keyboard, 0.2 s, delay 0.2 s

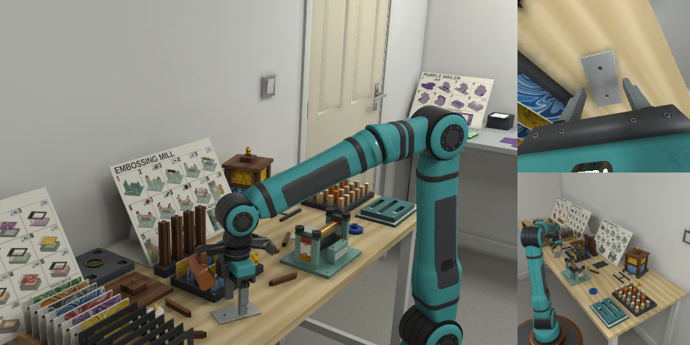R -40 723 1215, 0 100 0, 46 0 -89, 66. Base. Camera 756, 1 31 95, 100 -2 0

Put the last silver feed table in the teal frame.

> f3
